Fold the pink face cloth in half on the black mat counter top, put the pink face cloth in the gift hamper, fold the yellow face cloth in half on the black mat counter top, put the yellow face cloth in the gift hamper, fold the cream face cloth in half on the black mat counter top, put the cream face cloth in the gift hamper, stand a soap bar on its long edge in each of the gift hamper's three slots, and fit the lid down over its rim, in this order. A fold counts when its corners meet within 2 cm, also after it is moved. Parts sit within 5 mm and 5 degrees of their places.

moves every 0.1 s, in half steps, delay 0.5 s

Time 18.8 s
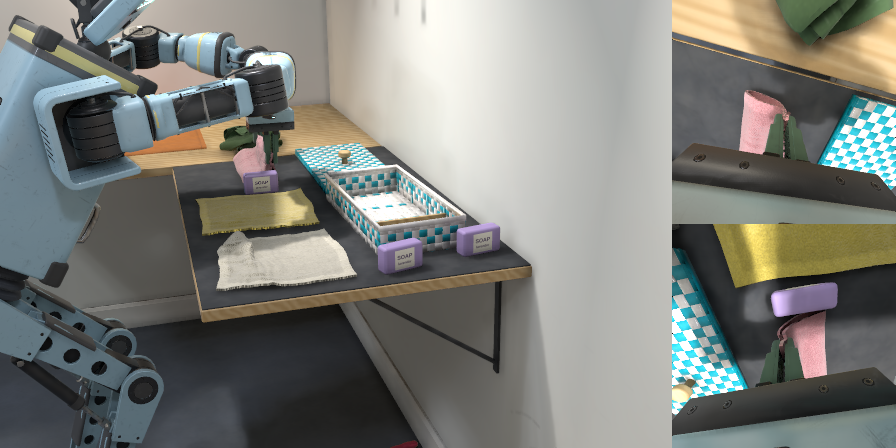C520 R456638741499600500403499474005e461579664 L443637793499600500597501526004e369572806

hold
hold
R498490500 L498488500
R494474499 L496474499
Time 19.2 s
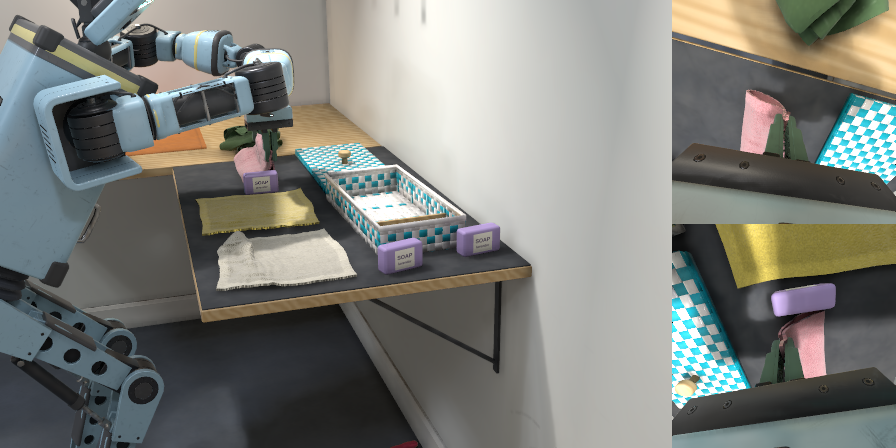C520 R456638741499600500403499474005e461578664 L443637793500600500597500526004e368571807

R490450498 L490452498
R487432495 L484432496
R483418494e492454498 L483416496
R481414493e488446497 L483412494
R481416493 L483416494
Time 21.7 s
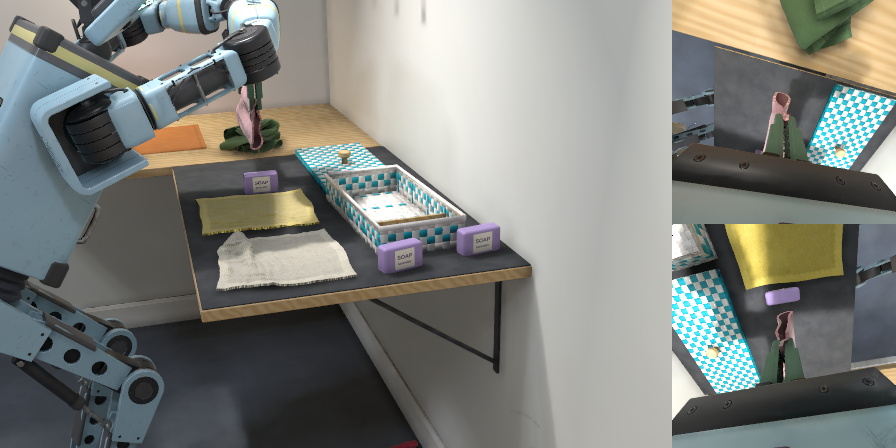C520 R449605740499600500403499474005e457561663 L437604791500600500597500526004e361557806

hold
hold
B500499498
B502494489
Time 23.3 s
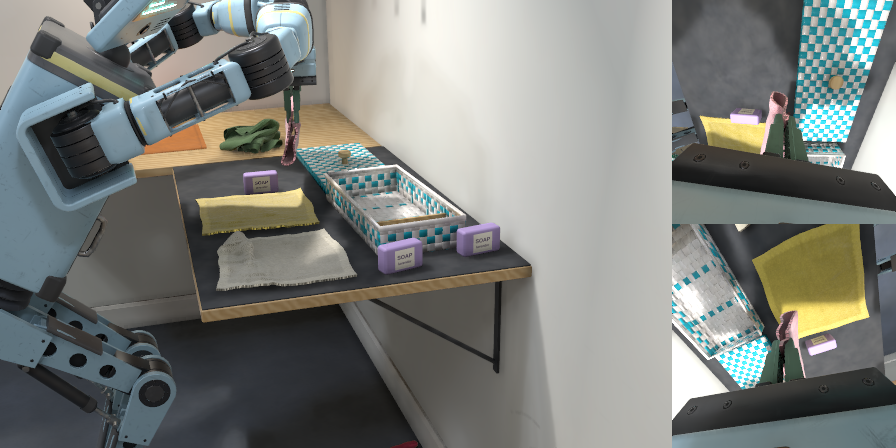C520 R476605694499600501400499498005e465561619 L476604747500600501600500502004e406557780

L502500499500502500500
hold
L500500500
hold
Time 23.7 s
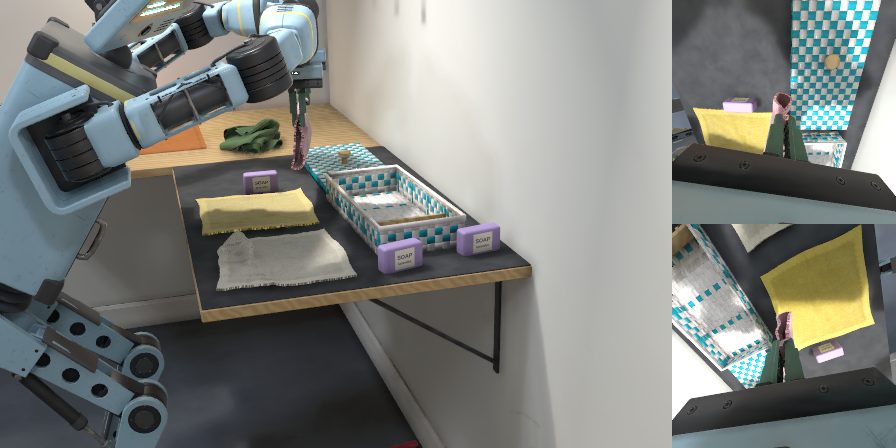C520 R477605691499600500400499500005e465562615 L478604744500600500600500501004e409557778

hold
hold
hold
hold
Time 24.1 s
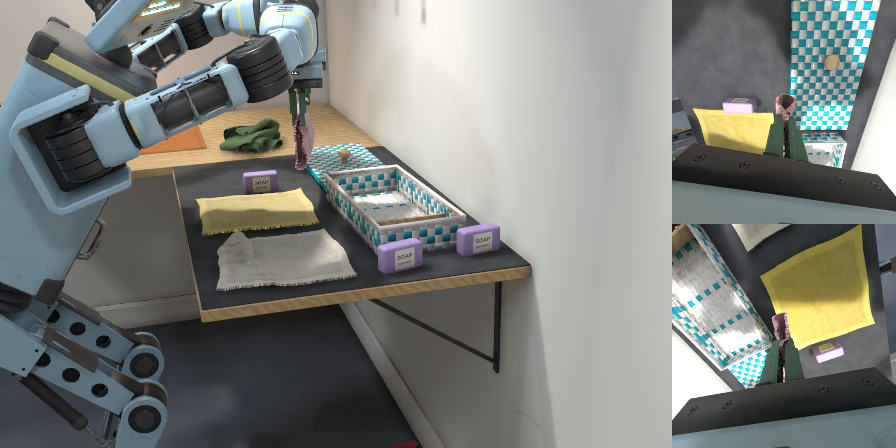C520 R477605691499600500400499500005e465561616 L478604744500600500600500500004e409557778

hold
R509500490500498498500 L507500489500500498500
R520500478501496496500 L514500477501498496500
R539502456501494494500 L525500455501494494500
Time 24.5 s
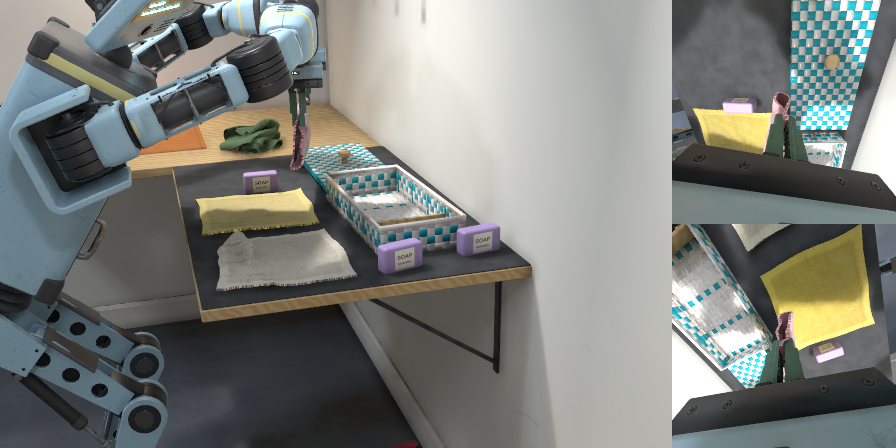C520 R477605691499600500400499500005e465561615 L478604744500600500600500500004e409557777

R556502439502490490500 L536502437502490490500
R567502426503488488500e511504429 L543502424503488488500
R573500421501486486500e507502428 L547500419503486486500
R575500421501486486500e503504427 L547500417501486486500
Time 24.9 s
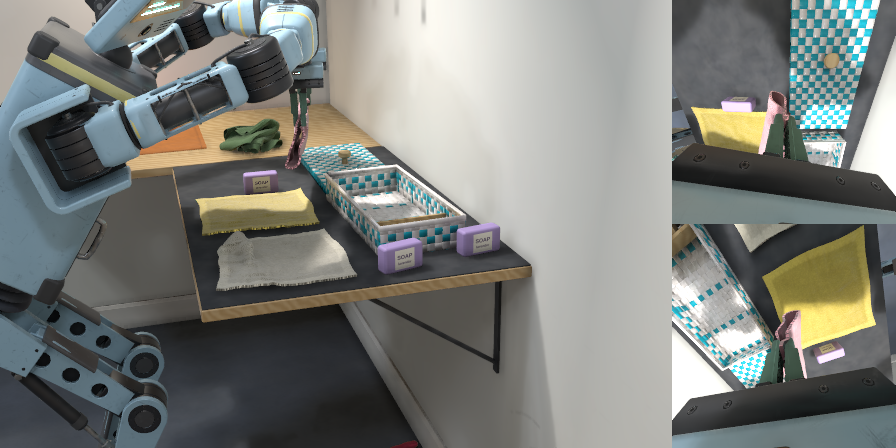C520 R479605689501600501400501498005e466562613 L480604741501600501600499501004e410557776

R573500421501486486500e501504430 L547502417501486486500
R573502421501486486500 L547502417502486484500
R572504423501486486500 L547504419502486484500
R565516427501488488500 L541516426499488485500
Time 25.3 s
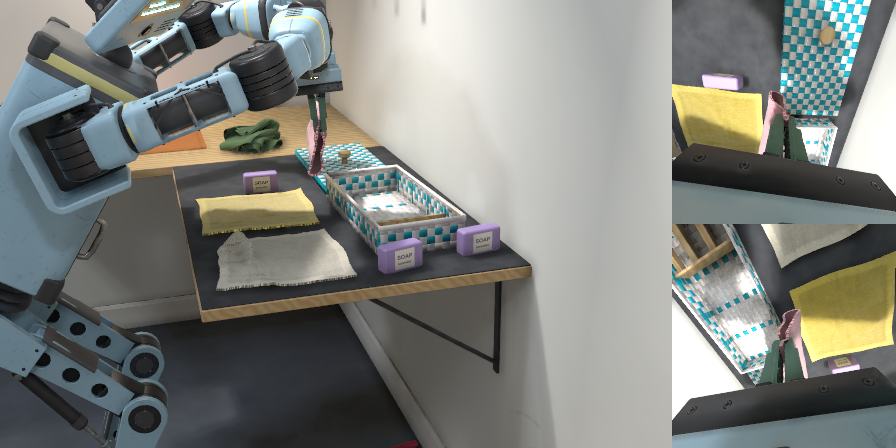C520 R493606673509600503401509490005e468563598 L488604726509600503599491510004e419555766

R552534437500490490500 L532536436498490489500e527506449
R526560461499494494500 L516560461499494494500e519516474
R503578486 L499578485501496496500
R500586500e504532491 L498586501
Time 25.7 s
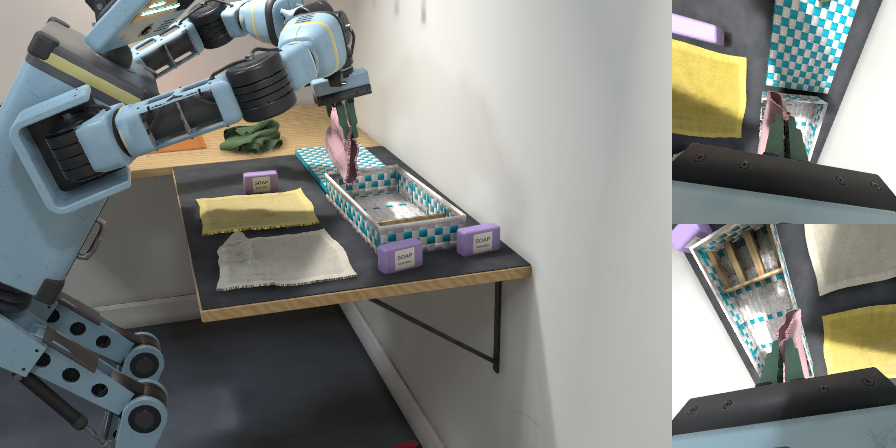C520 R509606656519598505404519479005e468565584 L498605707519598506596481520004e427554752

R507582504 L507582506
R529566509 L527568509
R548554514 L546554513
R552548515 L552548515
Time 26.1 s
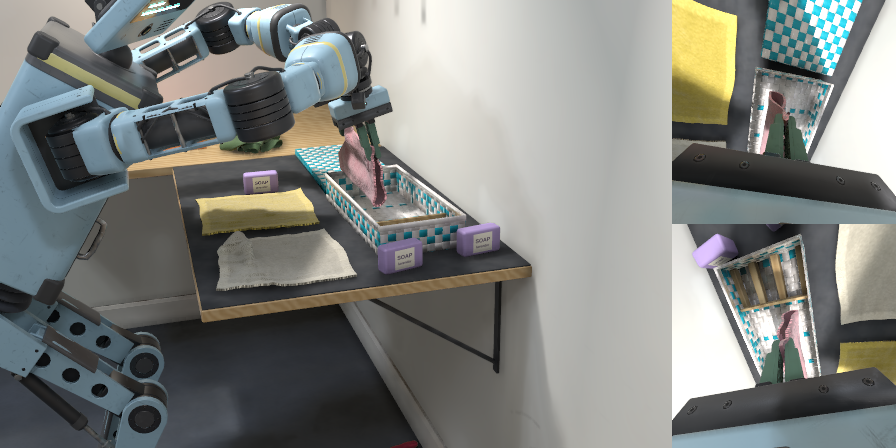C520 R516618647523597507406524475005e468572575 L502617698523597507594476525004e432558746

R546546513 L548548514
R540546512 L540546512
R535546508 L535544510
R529540509 L529540509
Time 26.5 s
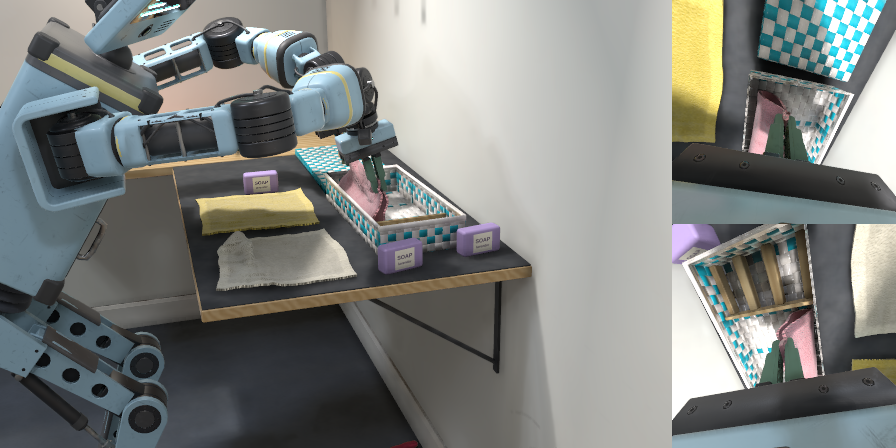C520 R521633649523597506406524475005e470579578 L507632700523597506594476525004e435568745

R523530506 L523530508
R517514504 L517514506
R516500504500500498510 L514500503500498500511
R514490503 L514488503
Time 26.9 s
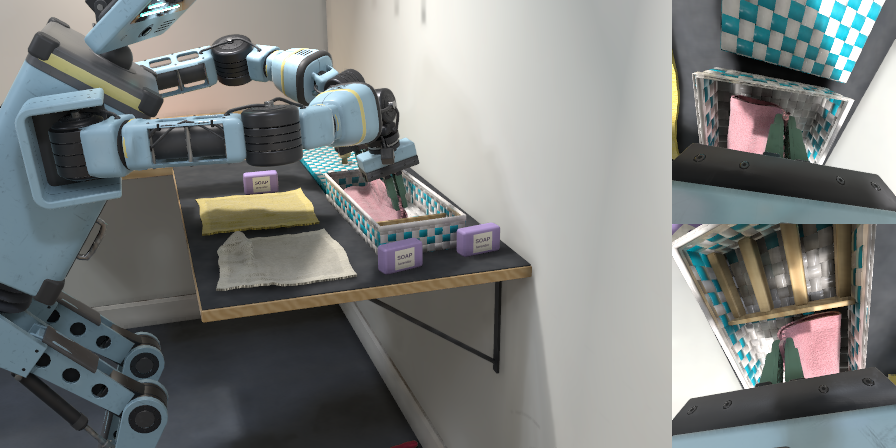C520 R530644651523597506406524475005e472586586 L517643702523597506594476525004e439577739

R514480503500500500519e501486515 L514480503500500500522
R505456503e500474508 L506458501
R494434501500500500510e497462495 L494436499500500498510
R481422493 L483422496
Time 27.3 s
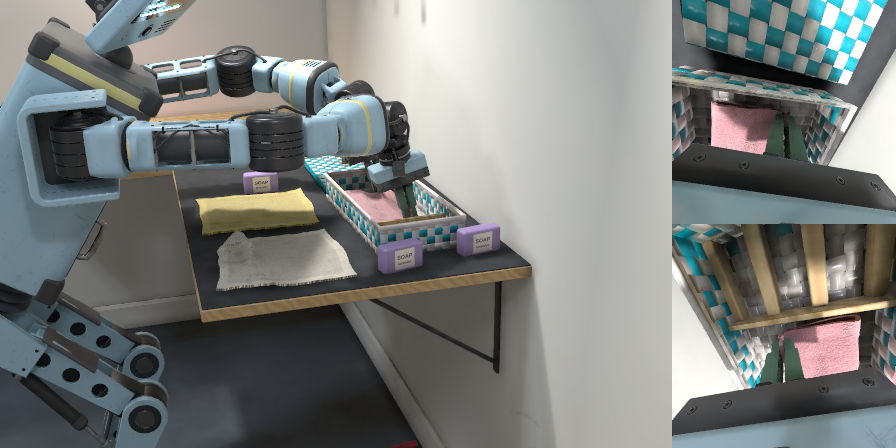C520 R535648652523597507406524475014e472588590 L521647703523597506594476525011e441581735

R473422491500500500513 L475422492500500500513
R477444492 L477444492
R484464496 L485464494
L494484499
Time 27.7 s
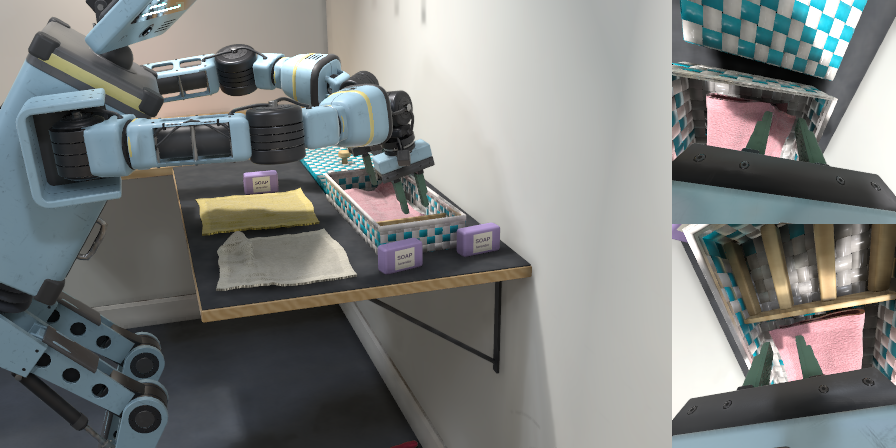C520 R536639653523597506406524475039e472583591 L522638704523597506594476525039e440577734

R498496500
hold
hold
B501500500
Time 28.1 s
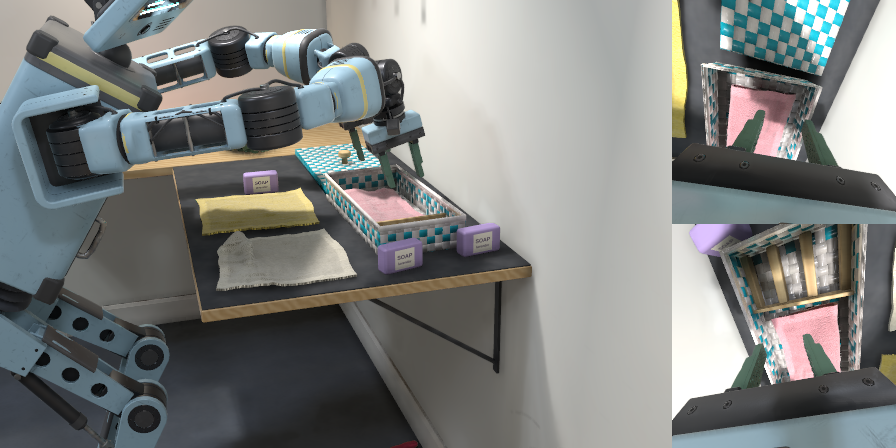C520 R531626651523597507406524475052e471577587 L517625702523597506594476525052e438568737

B507495499
B518487498
B528479498
B533475497
B530477497
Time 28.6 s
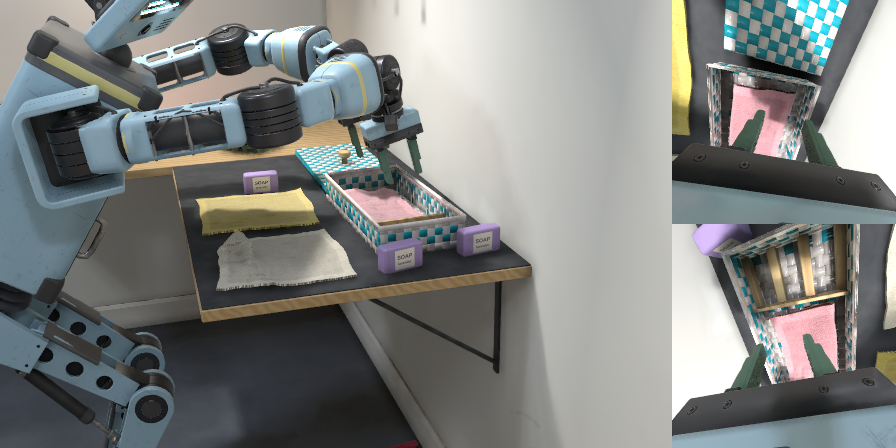C520 R531625651523597506406524475052e471576587 L517624702523597506594476525052e438568738

B521485498
hold
hold
hold
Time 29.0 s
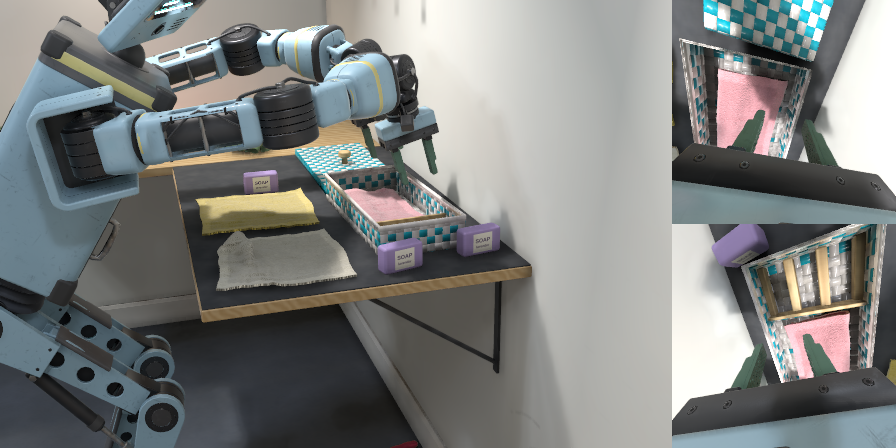C520 R543626645523597506406524475052e483576581 L530625696523597506594476525052e450568732

hold
hold
hold
hold
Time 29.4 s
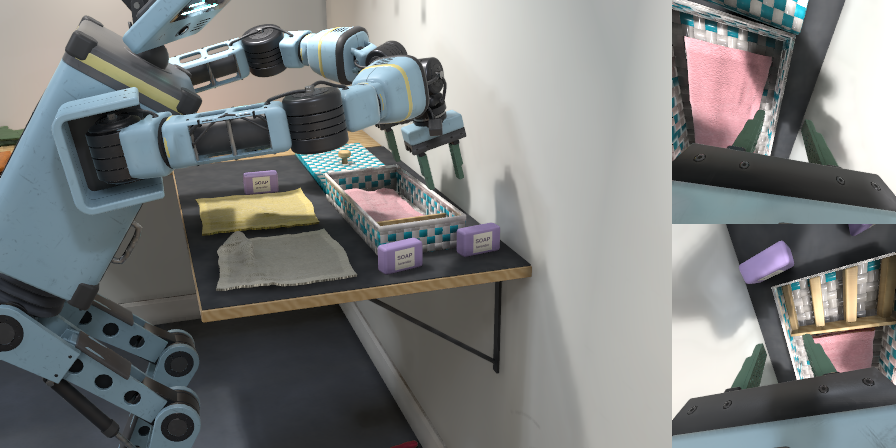C520 R550626642523597506406524476052e489576578 L536624693523597506594476524052e457568729

hold
hold
R494504507499500504497 L495504505499500504497
R488508518498500508500 L487508511498500508500
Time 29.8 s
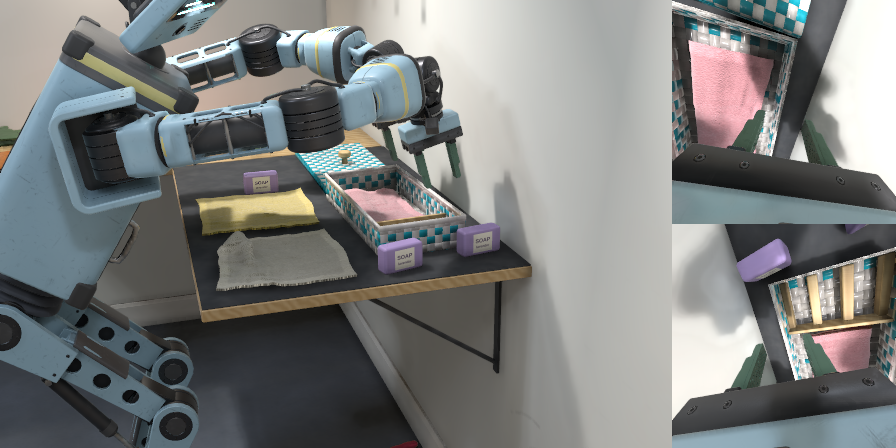C520 R549626642523597506406524476052e488576578 L536624693523597506594476524052e457568729

R475516533497500514495 L478516521495500513495
R467522543493498519489 L469522527493500519489
R463524549492498523500 L465524533494498523500
R463522549494500523500 L466522531494498523500
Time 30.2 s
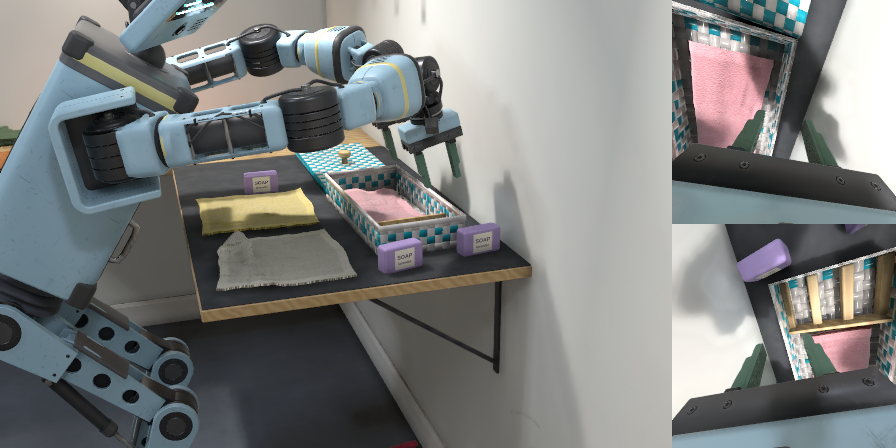C520 R549626642522597506406523476049e488577579 L536625693522597506594477524049e457568729

R473518537496500517500 L474516522496500517500
R485512521498498510500 L485510513498500510500
R492504508 L493504504499500506500
R498500501500500500497 L498502501500500502497
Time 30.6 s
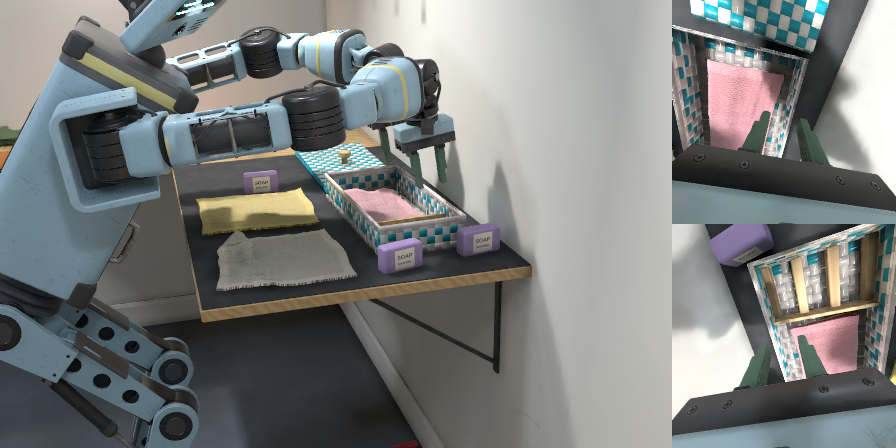C520 R542630651509600502404509474038e489579589 L530629699509600503596490525038e456571734

hold
hold
hold
hold
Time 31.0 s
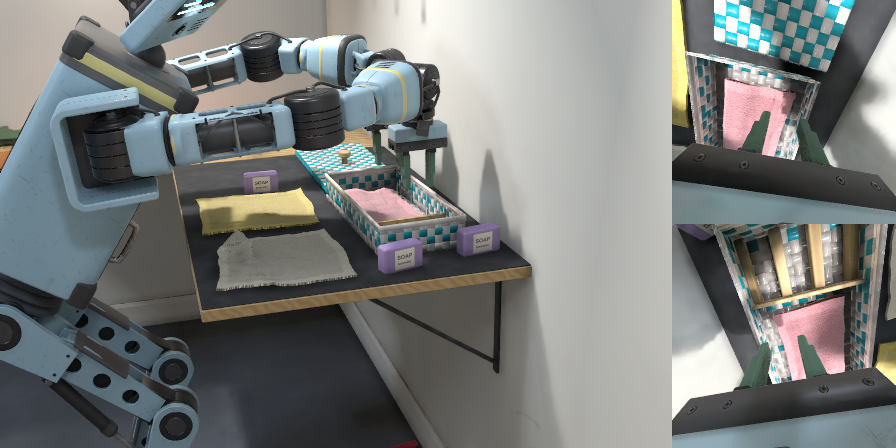C520 R538633657500600500404500474038e489581597 L526631702500600500597500526038e456573736

R500510500 L500508500
R500522500 L500520500
R498538500 L500538500
R498550500500502502497e500518498 L502550500500498500497
R500552500 L502552500500498500497
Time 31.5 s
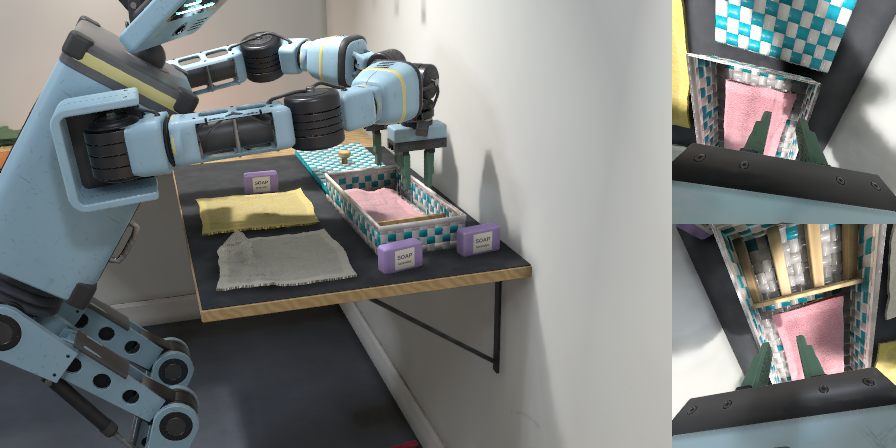C520 R538632656500600500404500474035e489581597 L526631702500600500597500526035e456573736

R501546502 L506546501
R504538501 L506538501
R506530501 L504532499
R504526501 L502524499
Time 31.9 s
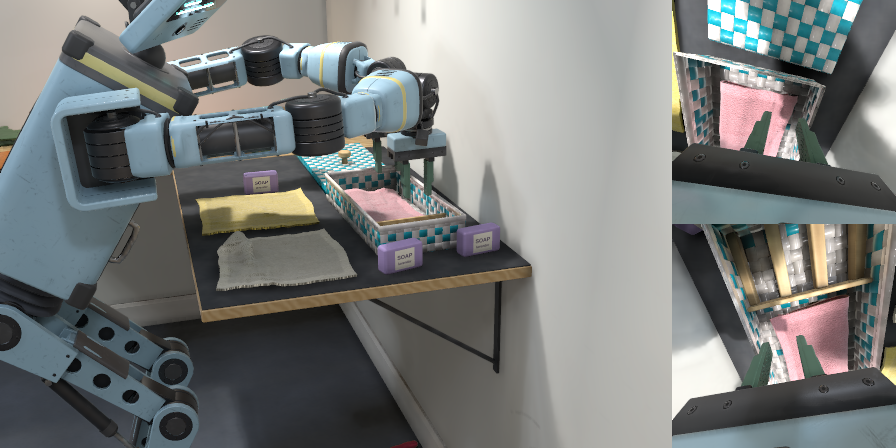C520 R538640656500600500403500474032e489584596 L526639702500600500596500526032e456577736

R502520500 L502518500
R500510500 L502510500
L500504500
hold
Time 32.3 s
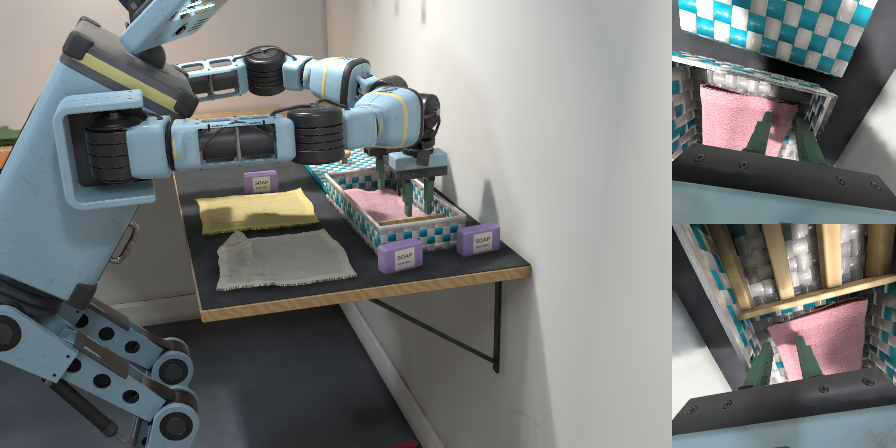C520 R538649657499600500403499475032e489589598 L527648703500600500596500527032e457582735

hold
R496504499500500500494 L498502500500500500494
R494502499500500500490 L494502499500500500486
R492502498500500500490 L492502498
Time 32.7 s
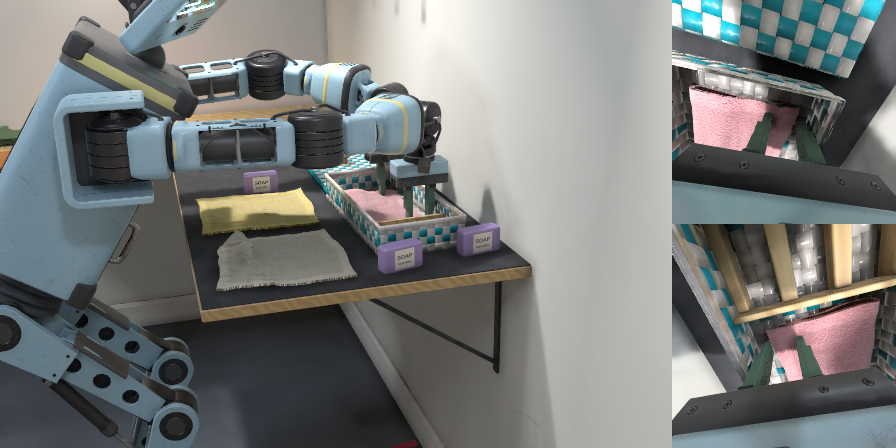C520 R539651657500600500403500474032e489590598 L527650703500600500596500527032e458583735

R491504496500500500490 L492502498500500500491
R491504496500500500490 L490502498
R491502496500500500494 L490502498500500500495
R490502498 L492502498
R492504498 L494502499
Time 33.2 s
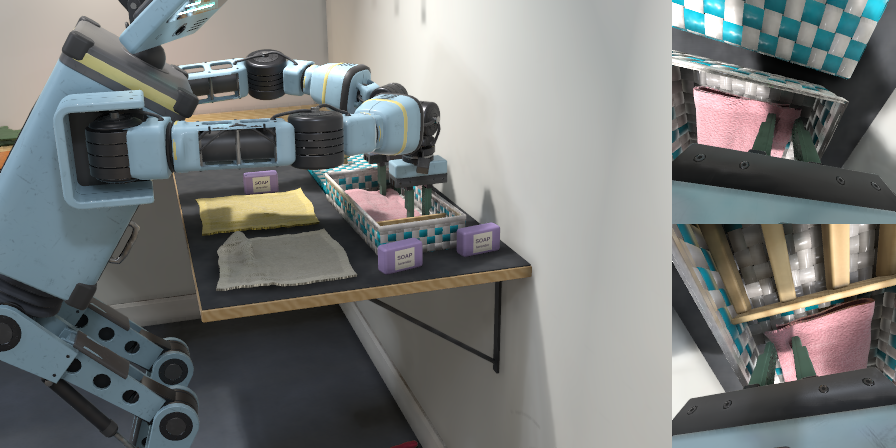C520 R538651657500600500403500474019e489590597 L526650702500600500596500527018e457583736

R495504497 L496502499
hold
hold
hold
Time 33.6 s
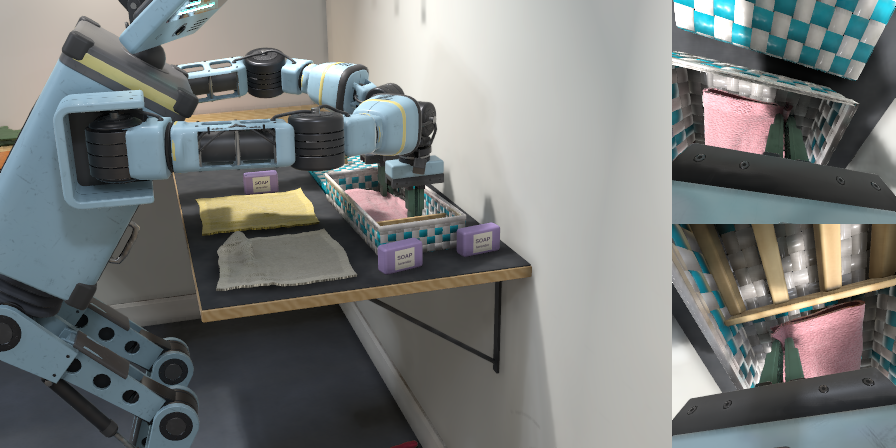C520 R536651656500600500403500474005e489590594 L524650702500600500596500527004e457582738

R496492499 L496490499
R492478498 L492476498
R485458494 L484456496
R477446492e500466475 L479446495e489460518
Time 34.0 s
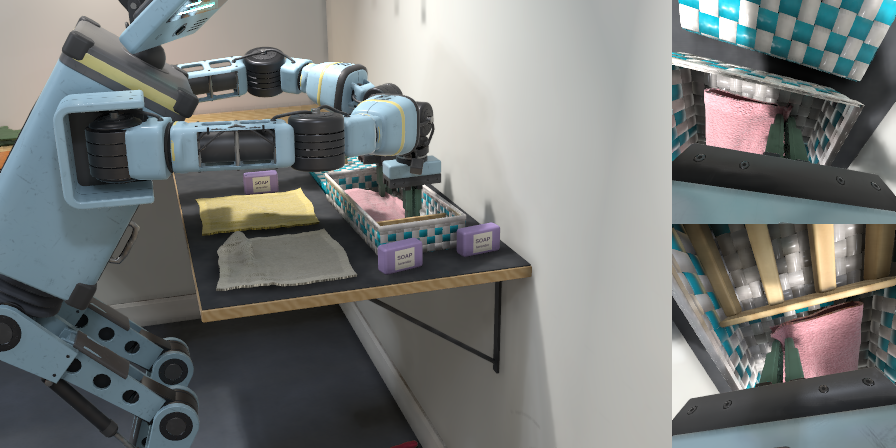C520 R535651656500600500403500474005e489590594 L523650702500600500596500527004e456582738

R477452494e500468482 L479452495
R483468496 L483470496
R492486498 L492486498
hold
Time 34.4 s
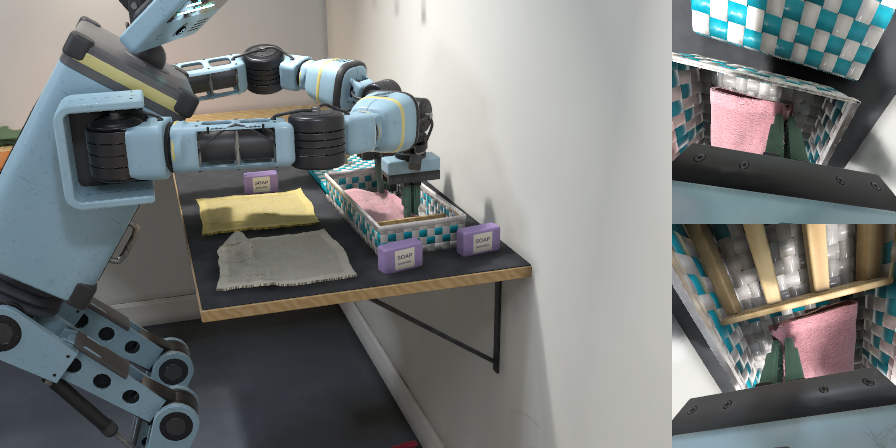C520 R533646655500600500403500474005e490587592 L521645701500600500596500527004e455579740

hold
hold
hold
hold
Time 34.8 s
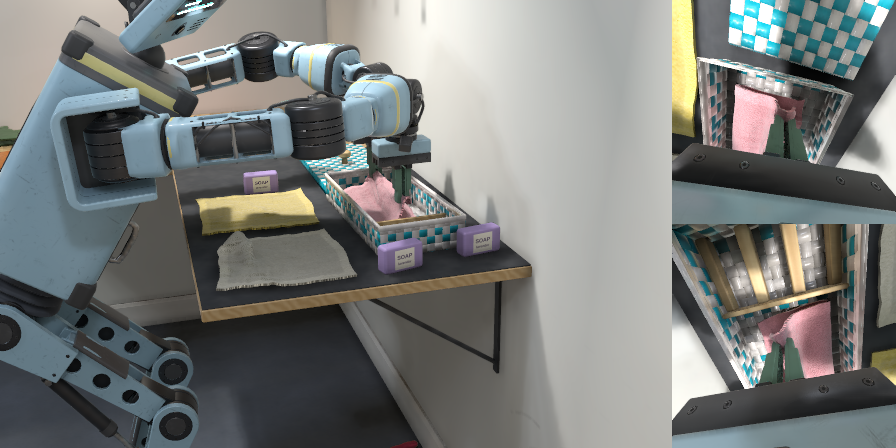C520 R530639654500600500403500475005e489583588 L518638700500600500596500527004e454573742

R493496496 L493494496
R483488494 L483486494
R469474491 L469474492
R461472491 L461474491
R479504495 L479506495
R502544500 L504544501
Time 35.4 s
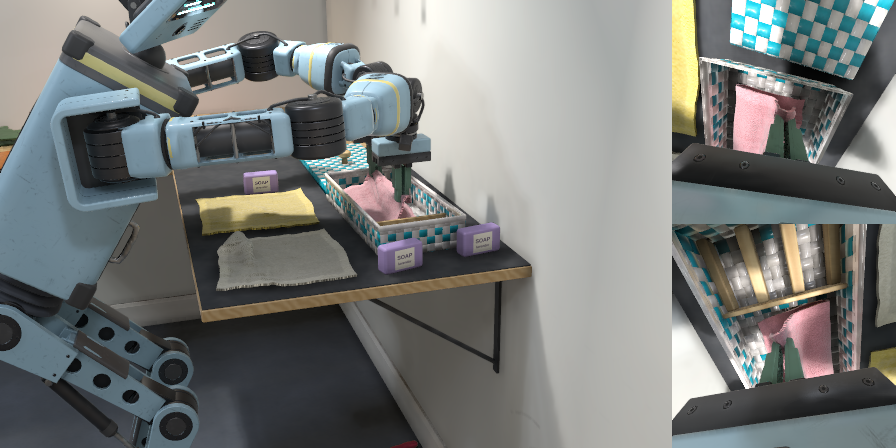C520 R529639654500600500403500474005e489582588 L517637700500600500596500527004e453573742

R521562505 L523560506
R527554507e503520523 L527554509
R521536505 L521536507
R513522505 L514522503
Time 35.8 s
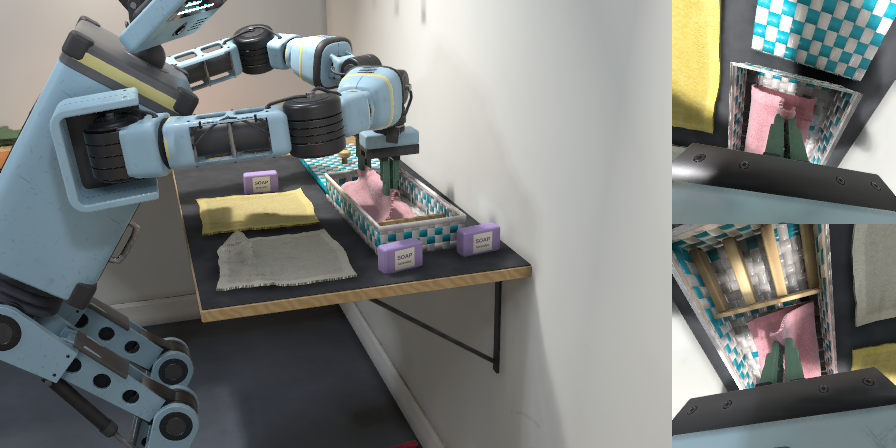C520 R523635653500600500403500475005e489581583 L511634698500600500596500527004e451570746

R508512502 L506510501
L502504500
hold
hold
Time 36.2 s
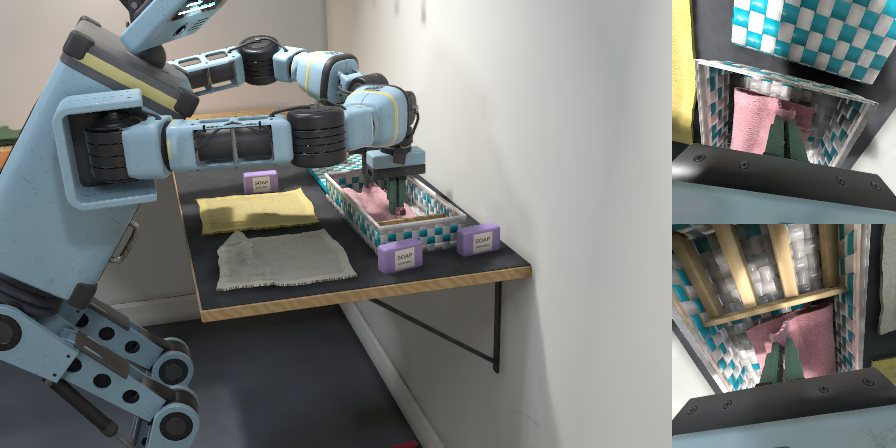C520 R527646654499600500403499474005e490586587 L516645700499600500596501527004e454577743

R512504503 L504504501500502500500
R525508506499498498500 L508510502
R527506509 L514508503500502500500
R523502508500500500515 L517502506500502500516
R519500507 L519498507
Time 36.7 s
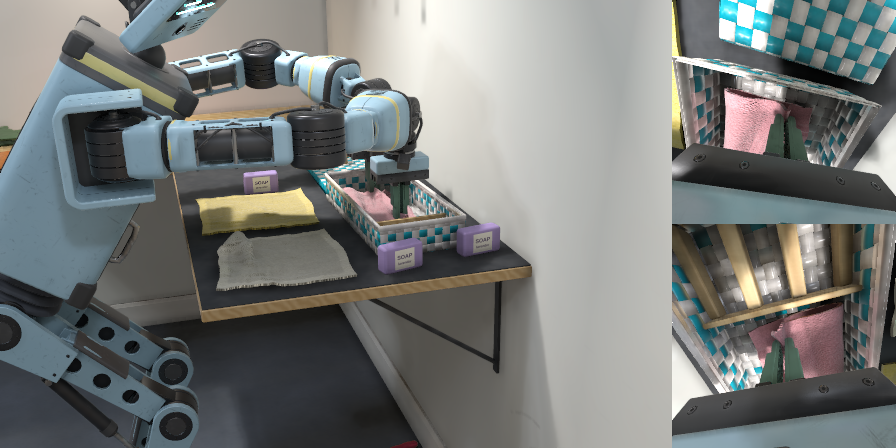C520 R528648654500600500403500474005e490587587 L517647700500600500596500527004e454578743

R521500505500500500532 L521500507500500498533
R524500504 L523500508
R526500502500500500493 L524500510500500500493
R526502494 L520502521
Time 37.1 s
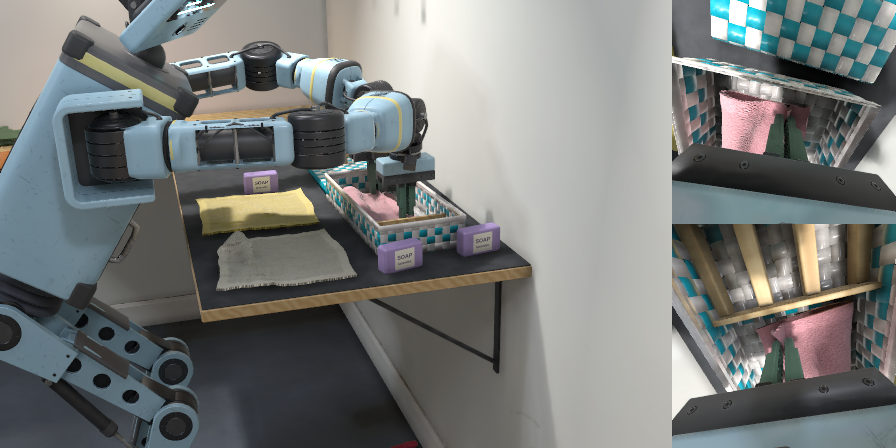C520 R533649655500600500404500474005e489588592 L519648700500600500597500526004e455579741

R524504487500500500474 L514506528500500500471
R515510489 L507510520
R505512497 L504510509
R498496500 L500496502
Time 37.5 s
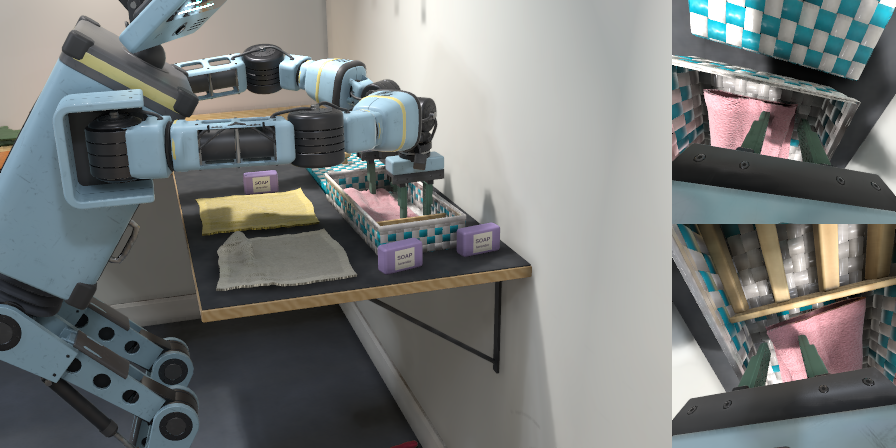C520 R538649656500600500404500474040e489589598 L524648702500600500597500525041e456581737

R492474498 L495474497500500500484
R487450501 L490450491
R484434506500500500506e498460489 L489434485500500500505
R486424507 L491424486
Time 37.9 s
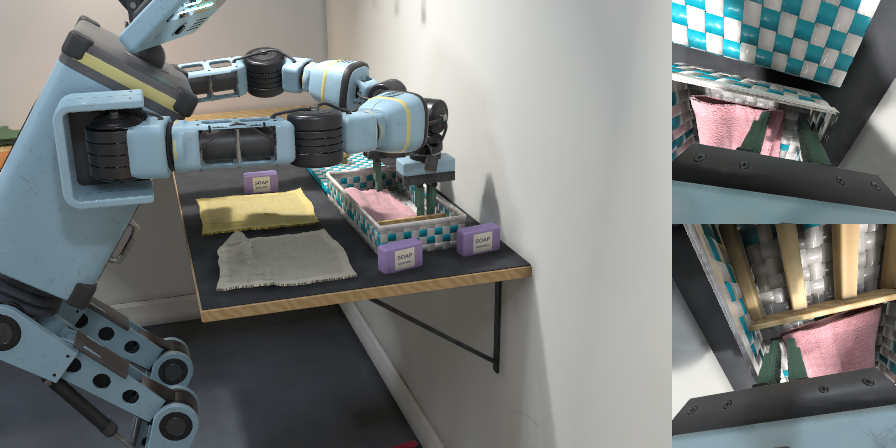C520 R542650654500600500404500474010e489590599 L526649706500600500597500525036e457583738

R485422504500500500538 L489422485500500500534e495452495
R469432501 L481432483
R456448495 L474448481
R468474496 L480472489
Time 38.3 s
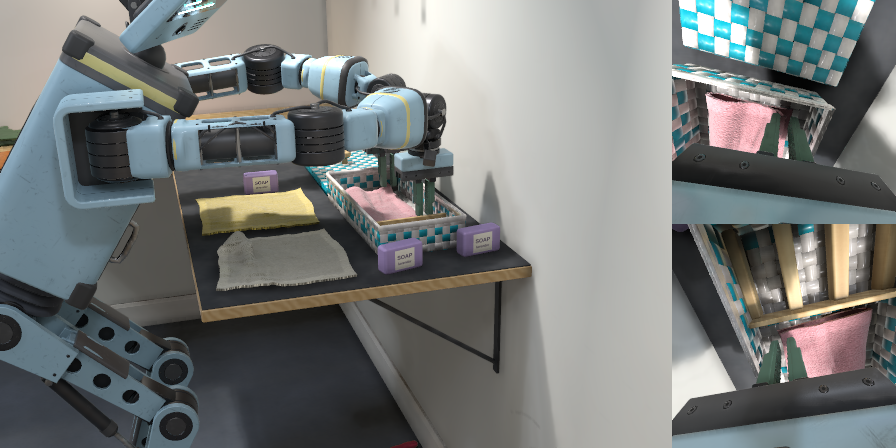C520 R540643655500600500404500474010e489585597 L525642705500600500597500525018e456577739

R490490500 L493492496
hold
hold
B499500500
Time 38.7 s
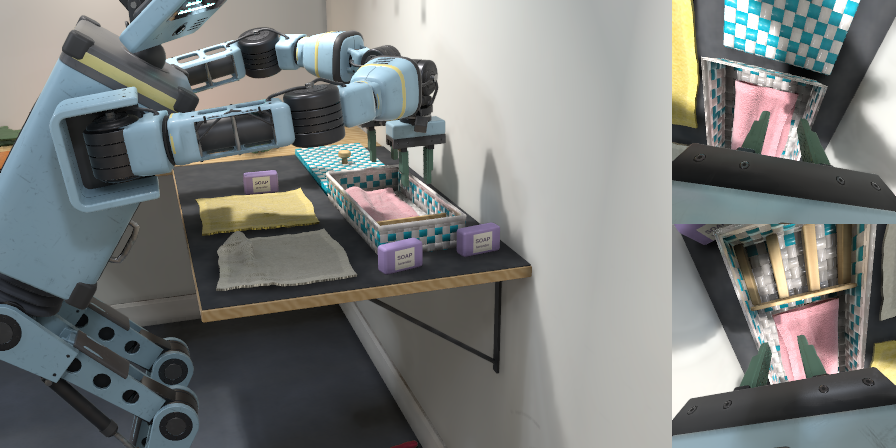C520 R535628655500600500404500474051e489577592 L522626702501600500597499525052e453568740

B491500500
B476500500
B461500501
B451500501
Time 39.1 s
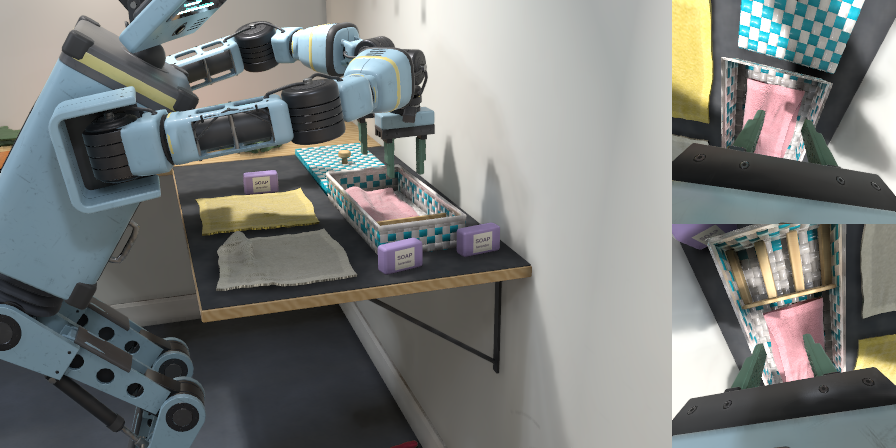C520 R532625655500600500404500474052e489576591 L520624701500600500597500525052e453567740

B448500501
B452500501
B462500501
B477500500
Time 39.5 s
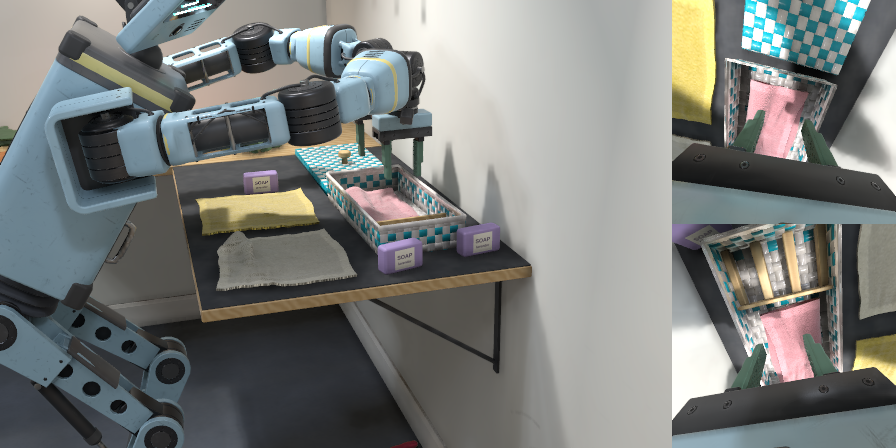C520 R526626654499600500404499474052e480576589 L514625699500600500597500526052e444567738

hold
hold
hold
hold
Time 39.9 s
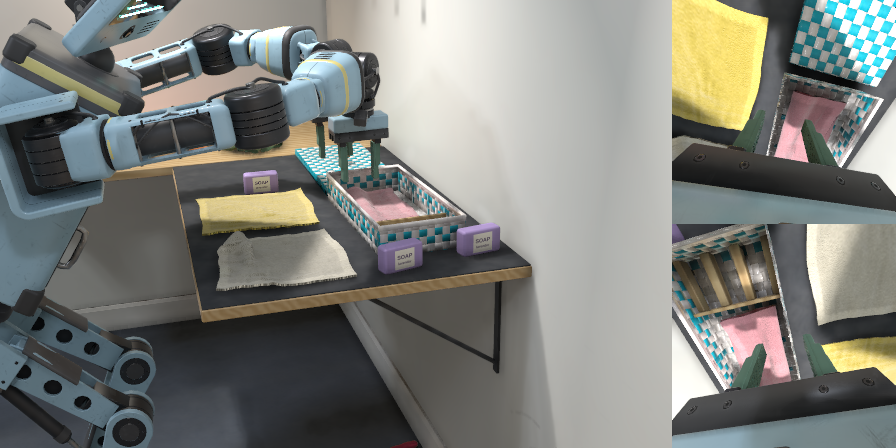C520 R504625649500600500404500473052e460576585 L491624695501600500597499526052e424567734

hold
hold
hold
R487504501 L489504503
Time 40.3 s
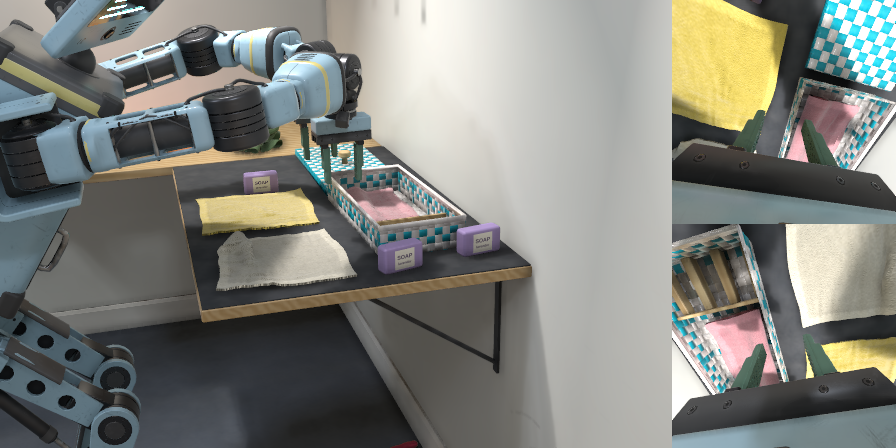C520 R501626648500600500404500473052e458576584 L489625694500600500597500526052e422567733

R468506503 L469506507
R443510507500502500500 L443508513500502500500
R421514510 L422514516
R405518510500502500500e500504467 L408518521500502500500
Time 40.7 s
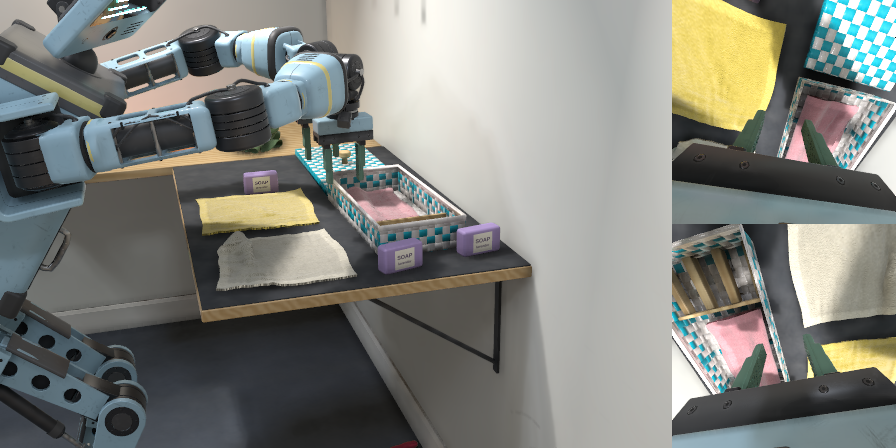C520 R501625648500600500404500473052e458576584 L489624694500600500597500526052e422567733

R397518510500504500500e499498477 L400518523
R392520511e499500485 L396518522500502502500
R394520511500502502500e500504492 L396518522500504500500
R394522511500504502500e501506504 L395522524
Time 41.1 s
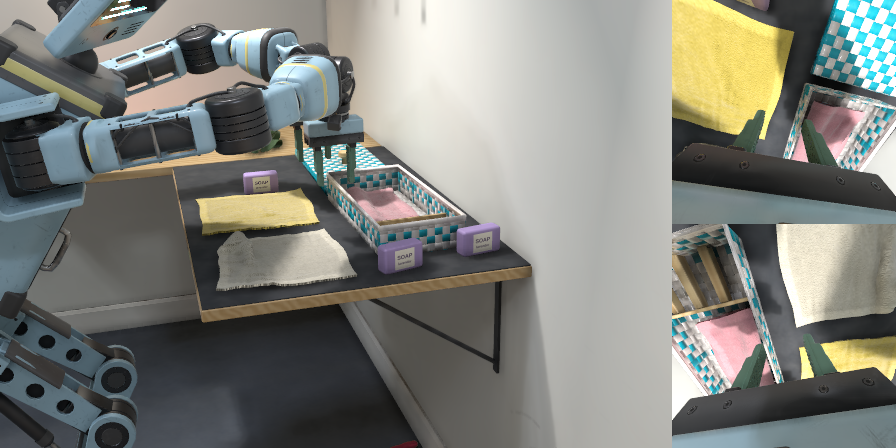C520 R492627649500600500403500474052e458578579 L480626696500600500597500525052e416566744

R394518513e501506513 L397520524500502502500
R392520511500502502500e501506521 L396520522500504502500
R396520512500502502500e502504527 L398520521
R401520511500504500500e501504531 L402520522501502502500e443510538
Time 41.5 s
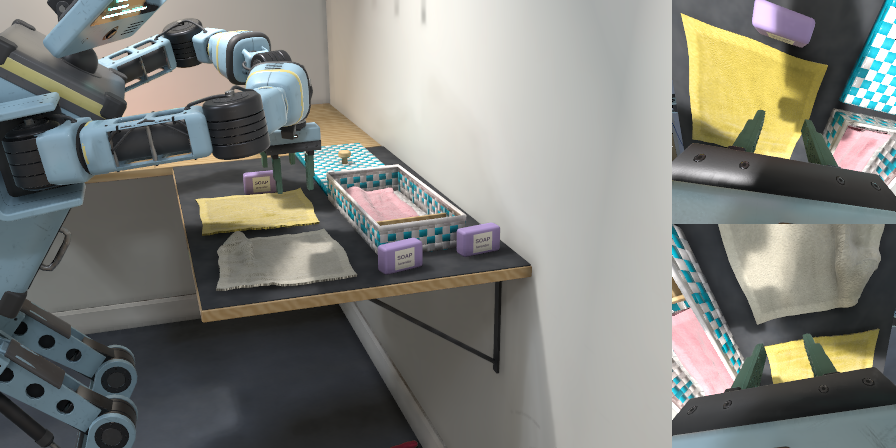C520 R469631652501600500403501476052e458578575 L458630701501600500597499523052e404565759

R411516509e500504535 L413516520501502502500e444504536
R437512507e499502529 L437510514
R460510505e499502520 L461508507
R483504502500502502500 L483504504
